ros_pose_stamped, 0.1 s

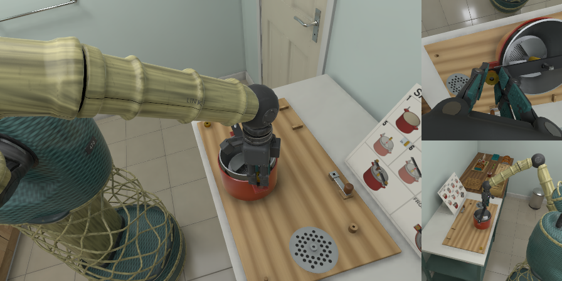R 739 -101 174, 0 1 -100, 13 99 1, 23. Camera 757 -513 747, -21 67 -72, 98 13 -16
pose: {position: {x: 0.7386, y: -0.1010, z: 0.1743}, orientation: {x: -0.063, y: -0.998, z: -0.006, w: 0.000}}
gripper: {position: 0.0233}

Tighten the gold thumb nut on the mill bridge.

pose: {position: {x: 0.7367, y: -0.0984, z: 0.1740}, orientation: {x: -0.302, y: -0.953, z: -0.002, w: 0.003}}
gripper: {position: 0.0175}
